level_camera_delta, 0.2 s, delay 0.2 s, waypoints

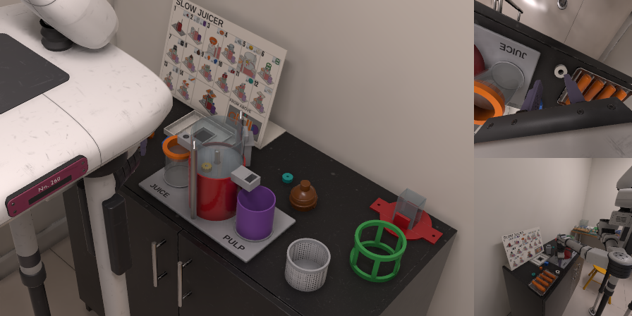R -215 1180 1373, 0 100 0, -100 0 9, 43. Base. Camera 1267, 3 66 75, 100 -5 0

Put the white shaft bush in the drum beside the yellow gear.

R482538512500493500500 B499500500
